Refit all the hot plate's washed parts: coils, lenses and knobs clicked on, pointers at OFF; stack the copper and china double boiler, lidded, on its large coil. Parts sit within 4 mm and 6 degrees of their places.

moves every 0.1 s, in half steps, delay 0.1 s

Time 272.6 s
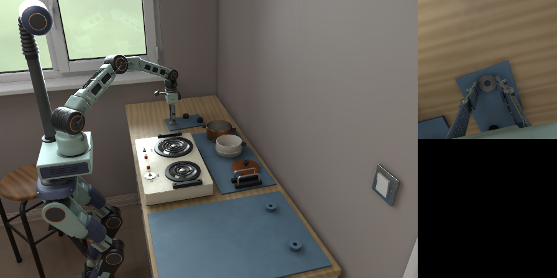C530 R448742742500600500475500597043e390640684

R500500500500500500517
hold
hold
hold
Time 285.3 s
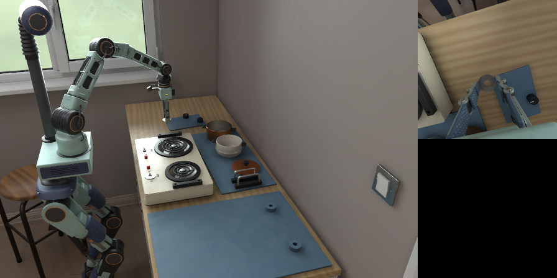C530 R442725715500600501475499597043e380614667

R476480399
R476480399
R476480399
R476480399
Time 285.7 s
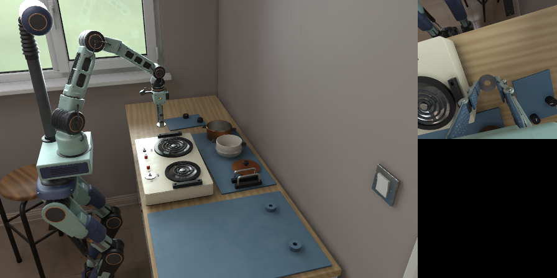C530 R436721692500600501475499597043e374603652

R475480398
R478480398
R478482400
R478482398
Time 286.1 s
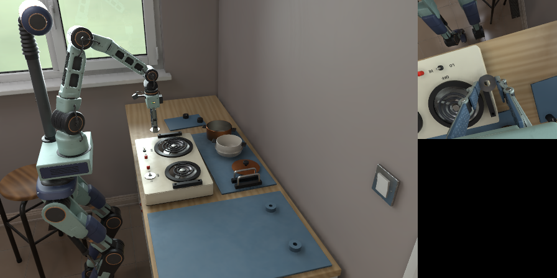C530 R431716670500600501475499597043e367595637

R476480399
R476484402499500501500
R479504410
R483524424
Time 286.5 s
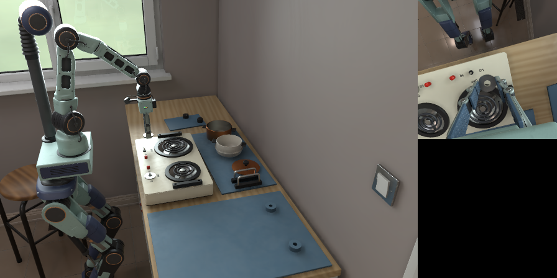C530 R426713648500600501475499597043e359592623

R491536456
R498538485
R501524499
hold
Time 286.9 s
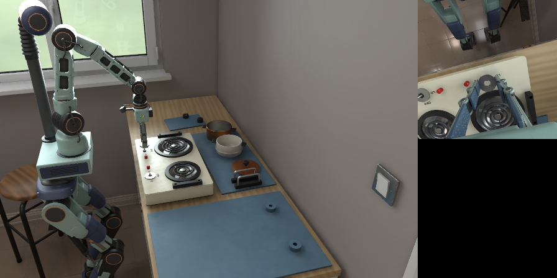C530 R424719637500600501475499597043e359592622

hold
hold
hold
hold
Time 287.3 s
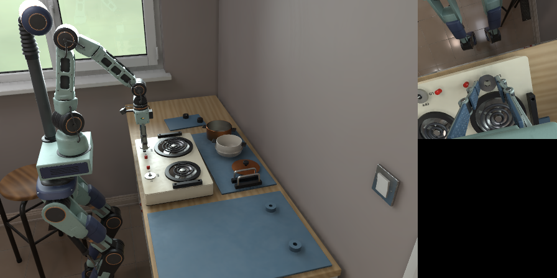C530 R424720637500600500475499597043e360592623

R497512500
R496522499
R499524499
R499518499
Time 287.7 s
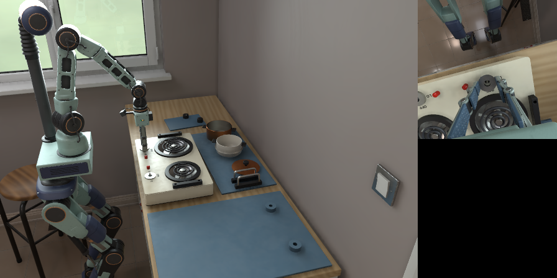C530 R423723637500600500475499597043e361592624

R499516499
R500514500
hold
R500502500
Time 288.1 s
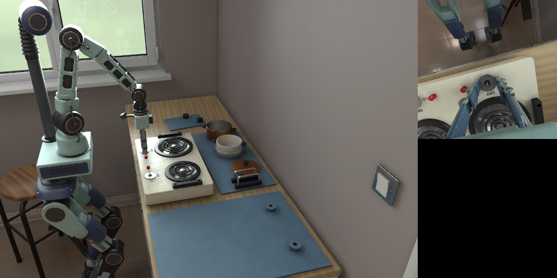C530 R423727637500600500475500597043e364593626

hold
hold
R500502500500500500515
hold
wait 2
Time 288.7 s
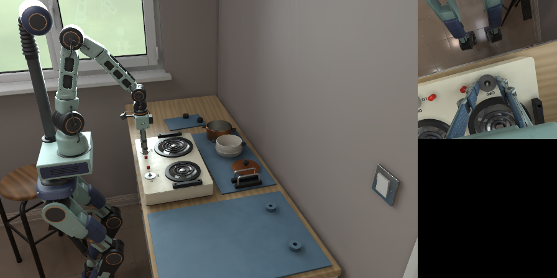C530 R423727637500600500475499597058e364593626

R500488500500500500490
R501470501501500499500
R506458520501500496500
R516456547501498493500
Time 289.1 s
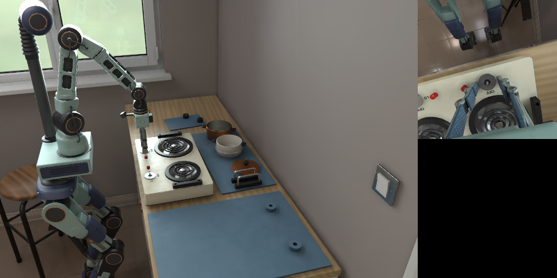C530 R423724637500600501475499597049e362592624

R527468574502498491500
R530488588502500491500
R534502599502500491500e523508551
R534506602502498491500e525512561
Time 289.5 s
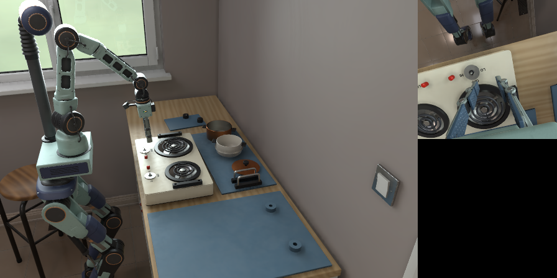C530 R428717651506600502475500597048e360592625

R534506599502498491500
R535504598504500490500
R535504601505500491500
R534504599504498493500
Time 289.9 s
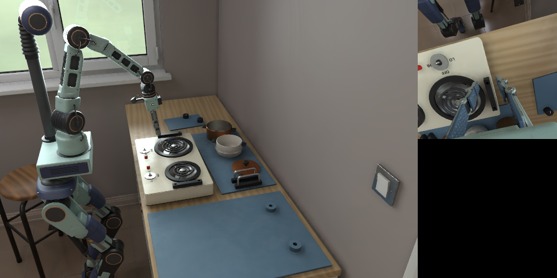C530 R436718673512599503474500597048e366595639

R534504599502498491500
R534504599504500490500
R534504599504498490500
R535504598504498490500
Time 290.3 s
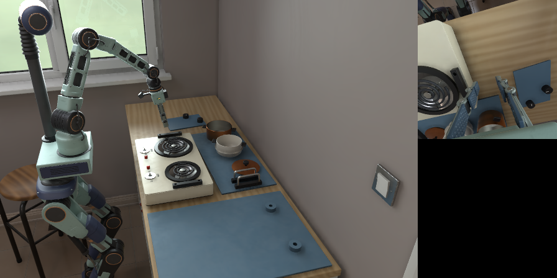C530 R444719698519598505474500596048e371603655

R535504598504500490500
R535504598504500490500
R534504599504498490500
R534504599504498490500
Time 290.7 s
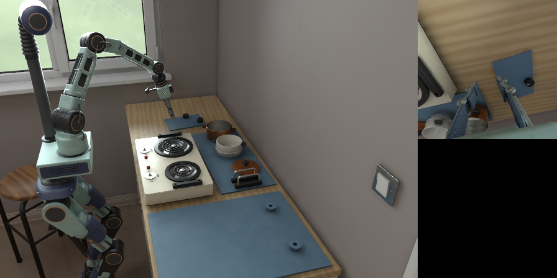C530 R451720717525597506473500596048e374609665

R535504598505498491500
R535504598504498493500
R536504599504500490500
R535508598504500490500
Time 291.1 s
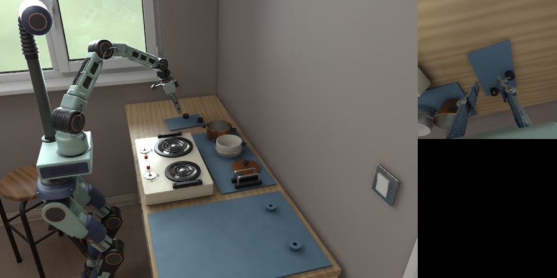C530 R458721738530595509472500596048e378621677

R530522588504498490500
R525546570504498490500
R516556545504498490500
R508548521
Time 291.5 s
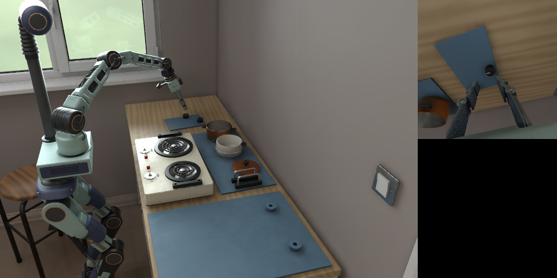C530 R464726757536593510472501596048e383638688

R502532504503500497500
R501514499
hold
hold
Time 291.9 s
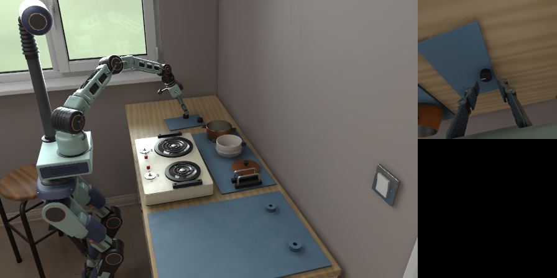C530 R465734760539592511472500596048e383643690

hold
R500514500
R500528500501498499500
R501534499
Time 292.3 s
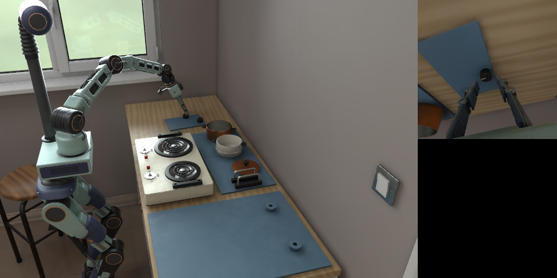C530 R465735760539591511472500596048e383643690

R499526499
R500514500
R500504500
hold
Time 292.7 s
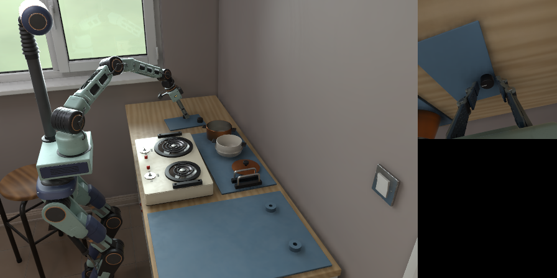C530 R465740760539591512471500596048e383645691

R500500500500500500475
hold
hold
hold
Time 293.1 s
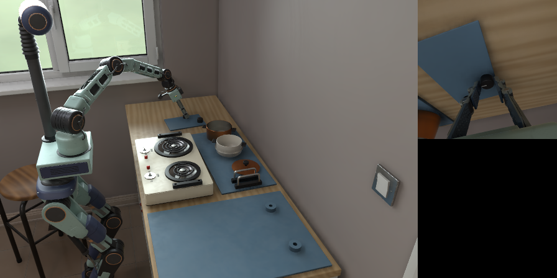C530 R465740760539591512471500596035e383645691

hold
hold
hold
hold
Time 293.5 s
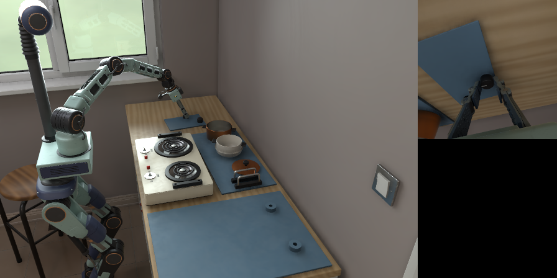C530 R465740760539591512471500596035e383645691

R500480497500496500500
R497460492500492500500
R489452465500482500500e489434468
R481458438499472501500e488410448
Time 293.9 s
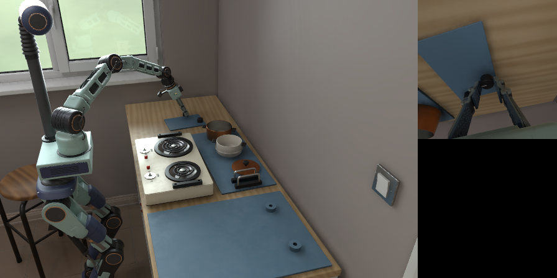C530 R465735758539591514466500594035e383641689

R473468418500470503500e493404431
R468476405499468501500
R465482399499468501500
R465482399499468501500
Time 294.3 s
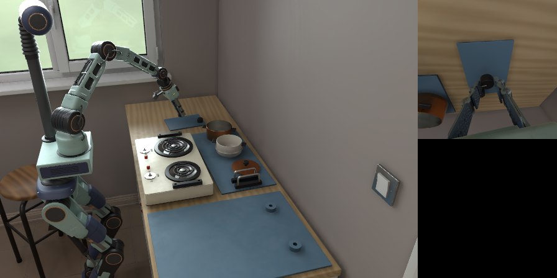C530 R459728740535591523445499583035e380621675

R466482398499468501500
R466482401497468503500
R466482401497468503500
R468484402499470501500
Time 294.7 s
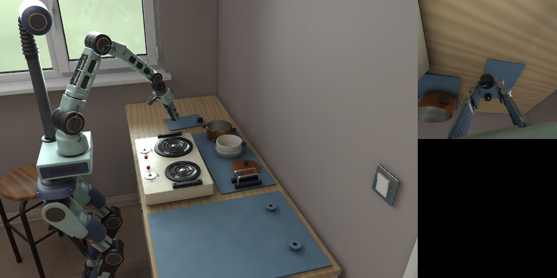C530 R451724718528591531426500568035e382606653

R468482399499468501500
R466482398499468501500
R468482402500468503500
R466482401500468503500
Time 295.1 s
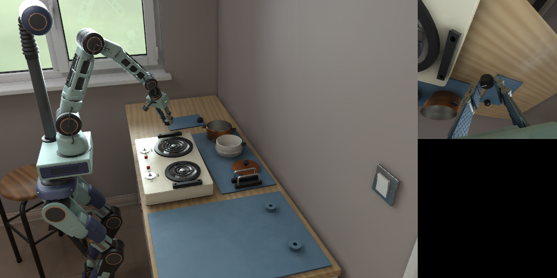C530 R444720696521591536412501548035e380598632

R468482399499468501500
R468482402499468501500
R466482401500468503500
R465482399500466503500
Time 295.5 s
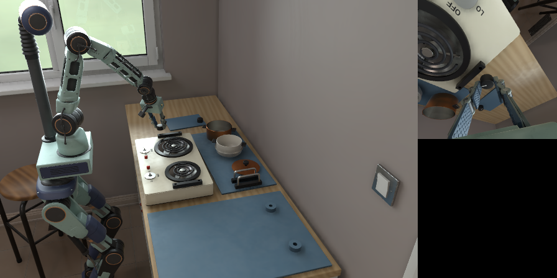C530 R437716674512591540403501526035e372594618

R466480401499466501500
R468480402499468501500
R466482401499468501500
R468486399500468503500
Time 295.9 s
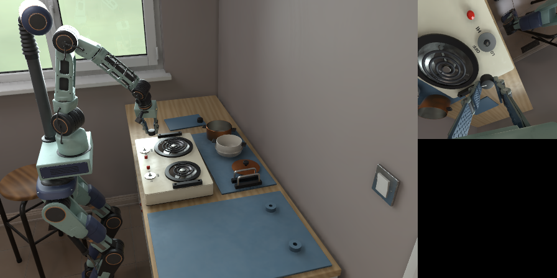C530 R429712653502591541400501501035e363592615

R474506419500468503500
R482526437499468501500
R489540465499476501500
R497538486499488501500
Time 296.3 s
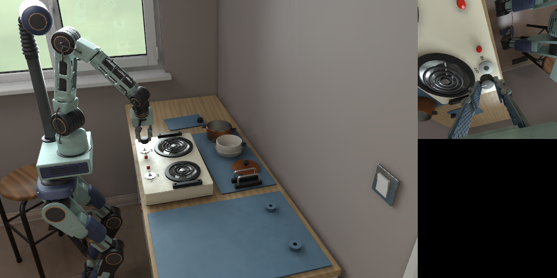C530 R424715637492591541402501478035e364592612

R500524497
R500508500
hold
hold
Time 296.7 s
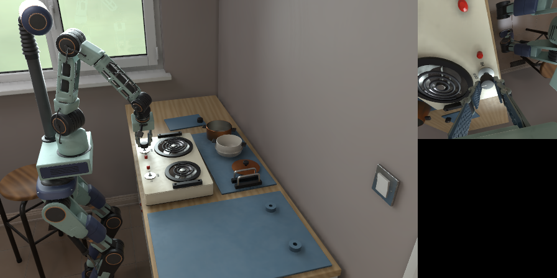C530 R424719636490591540403500475035e369593609

R500502500500496500500
R499506499500492500500
R499510499
R499514501
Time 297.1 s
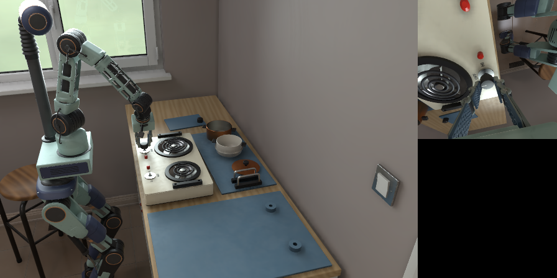C530 R423720636488591540404500472035e370594609

R499520501
R500526503
R500528503499500499500
R499530504
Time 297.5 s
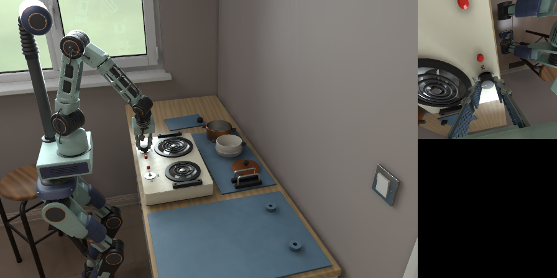C530 R423723636488591540404500472035e373595607

R499532504
hold
hold
hold
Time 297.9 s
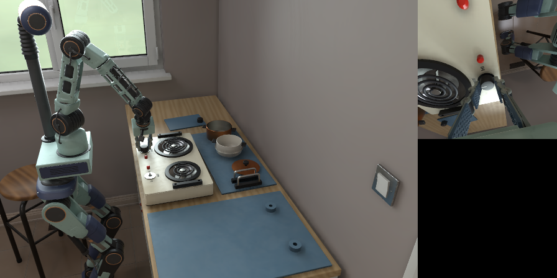C530 R423724636489591540404501472035e374595607

R500508503
R500498500
R500494500
hold
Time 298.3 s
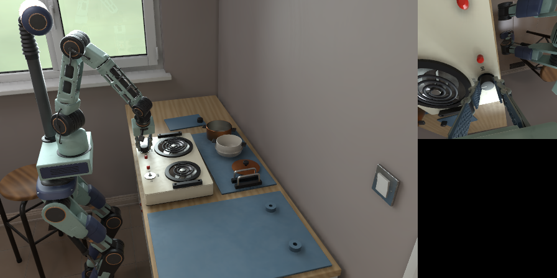C530 R423724636489591540404501472034e373595607

hold
R500494500500500500512
hold
hold
hold
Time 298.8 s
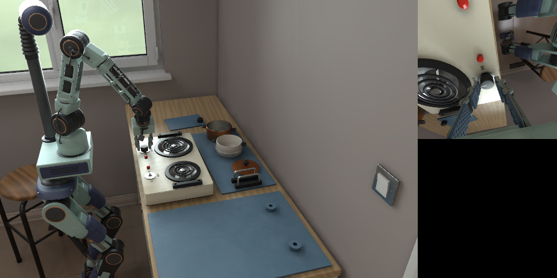C530 R423724636489591540404501472046e373595608

R501498499
R500482500
R502462504
R514452524501504501500
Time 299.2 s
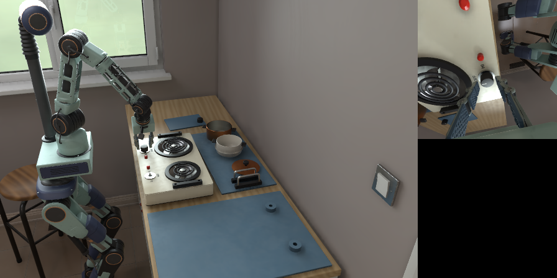C530 R423721636489591540404501472047e371594608

R529458548501510501500
R544480573501512501500
R553502590501512501500
R558512594503512500500
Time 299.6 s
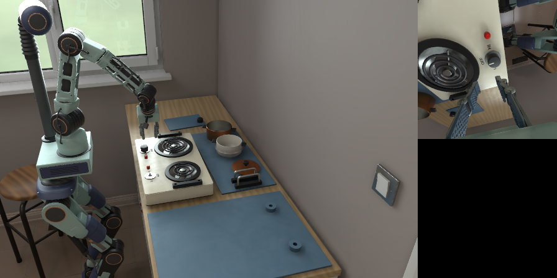C530 R430714648491591541402500479047e369593611

R558512594503512500500
R555512594503512500500
R556514595503512500500
R558514597503514497500
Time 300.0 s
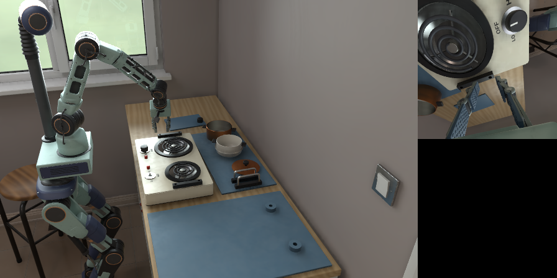C530 R443716669494590542401499487047e382598613

R559512595503514497500
R558512594504512498500e551530545
R558514594503512500500e549534550
R556514595501512499500
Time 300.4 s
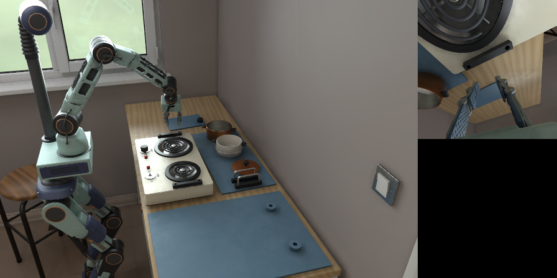C530 R455719690498590544400499496047e395604621

R558512594503512497500
R558512594503512497500
R559514592501514499500
R559514595501514499500
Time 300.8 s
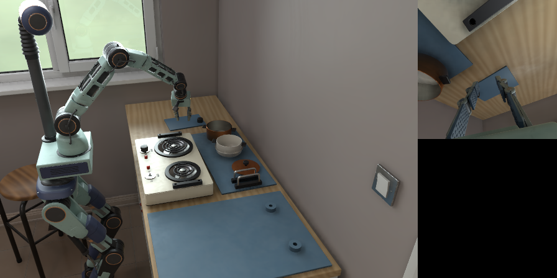C530 R467721711501589545400499505047e404613633

R559514592503512497500
R559512592503512497500
R557514591503512497500
R553526587503514497500
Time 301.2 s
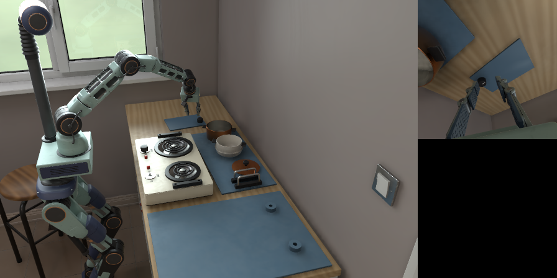C530 R480724732505589545401499514047e412626648

R547536573503514497500
R530542544
R513542515501506499500
R504526501
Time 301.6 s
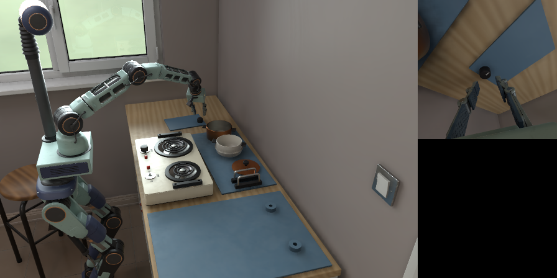C530 R488732745509589545402499521047e416642660

hold
hold
R501500499
hold
hold
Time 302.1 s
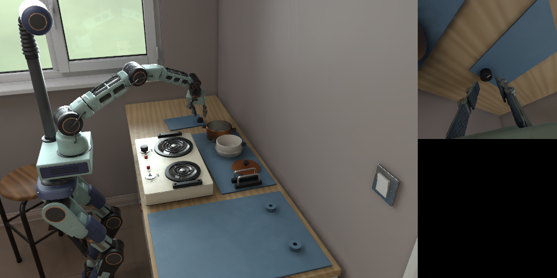C530 R488734745510588546403500522047e417643660

R500514500
R500526503
R500532503
R501524501
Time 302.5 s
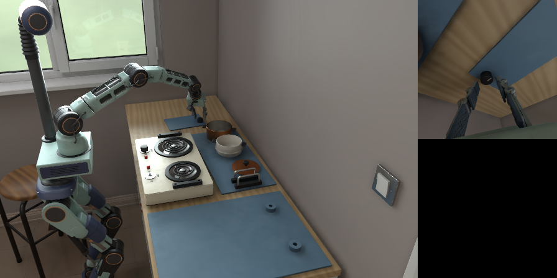C530 R488738745510588546403500522047e417645661

R500514500
hold
R499500499
R499500499500500500476
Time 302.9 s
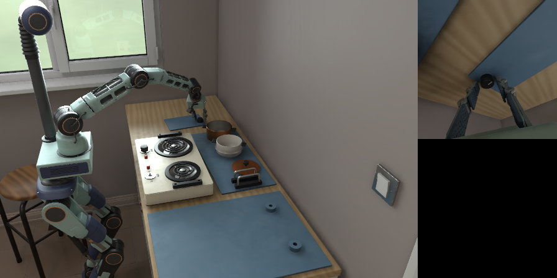C530 R488740745510588546403500522047e418647661

hold
hold
hold
hold
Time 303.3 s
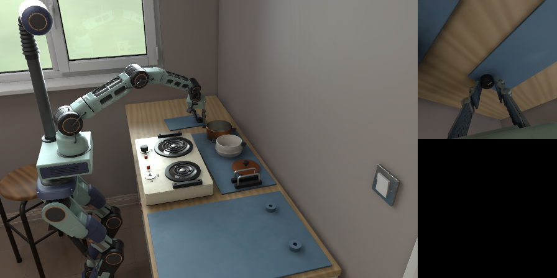C530 R488740745510588546403500522034e418647661

hold
hold
hold
R500484500500504500500
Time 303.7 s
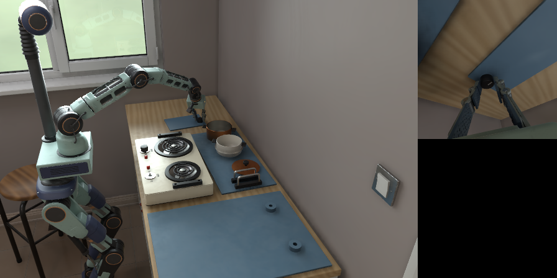C530 R488740745510588546403500522034e418647661

R501466499500510500500
R498450493500520500500
R497444486500530500500
R495446476500536500500
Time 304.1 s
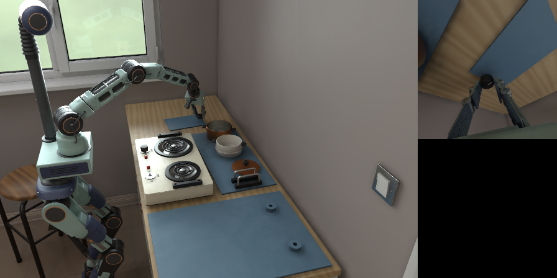C530 R488732744515588545406500533034e415641661

R493452469499536499500
R490462458497538500500
R484472450499538501500
R481480438500538500500
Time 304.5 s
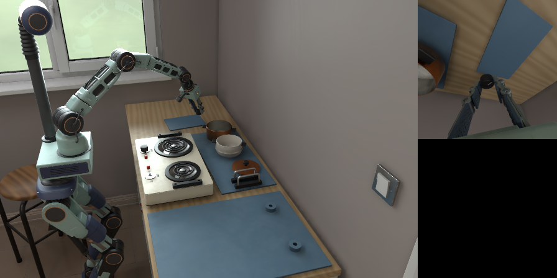C530 R485723736527588538419500558034e405627661

R479488431500536500500
R479492429499536501500
R479494426497536500500
R479494426497538500500
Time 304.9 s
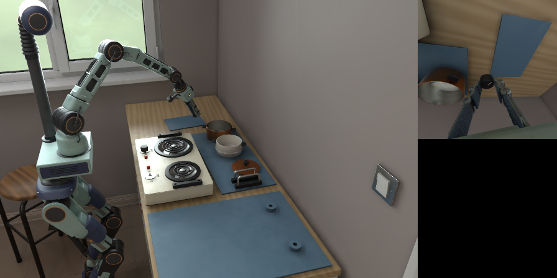C530 R481720721537588530438499579034e393616659

R476492426499538501500
R476492426499538501500
R477494424497538500500
R477494427497538500500
